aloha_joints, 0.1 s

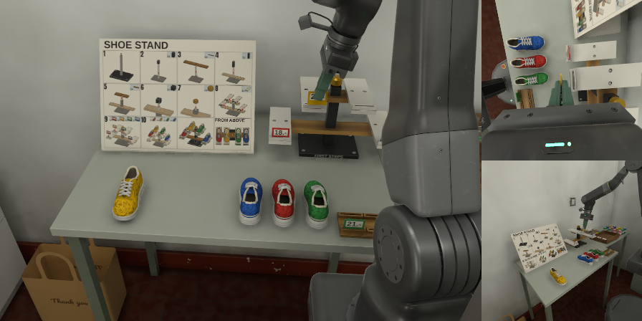R joints -12 34 81 16 62 -85, 562 98 227, 1 26 -97, 100 -2 1, 2. Torso joints 453. Base. Camera -324 223 687, 80 5 -60, 6 -100 0
[-0.205, 0.592, 1.415, 0.288, 1.086, -1.476, 0.02, 0.453, 0.000, 0.000, 0.000]

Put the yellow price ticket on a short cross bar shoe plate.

[-0.209, 0.598, 1.406, 0.273, 1.090, -1.464, 0.00, 0.453, 0.000, 0.000, 0.000]
